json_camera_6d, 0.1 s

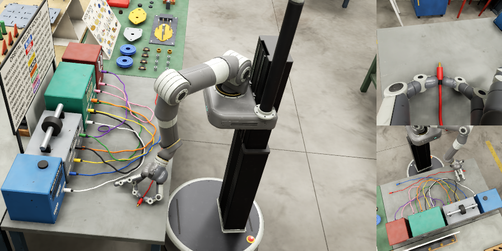R -201 322 1819, -45 89 8, -87 -46 18, 7, tips 0 -14 158, 30 126 156, 0 16 160, -30 124 158. Base. Camera 1490, 9 -73 -67
{"arm": {"position": [-0.201, 0.322, 1.819], "rotation": [-0.191, -0.012, -0.982, -0.872, -0.457, 0.175], "gripper": 0.007, "thumb": [0.000, -0.014, 0.158], "index": [0.030, 0.126, 0.156], "middle": [0.000, 0.016, 0.160], "ring": [-0.030, 0.124, 0.158]}, "base": [0.000, 0.000, 0.000]}

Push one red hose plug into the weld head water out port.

{"arm": {"position": [-0.201, 0.313, 1.812], "rotation": [-0.190, -0.010, -0.982, -0.871, -0.460, 0.174], "gripper": 0.000, "thumb": [0.000, 0.001, 0.147], "index": [0.030, 0.126, 0.156], "middle": [0.000, -0.009, 0.143], "ring": [-0.030, 0.126, 0.156]}, "base": [0.000, 0.000, 0.000]}
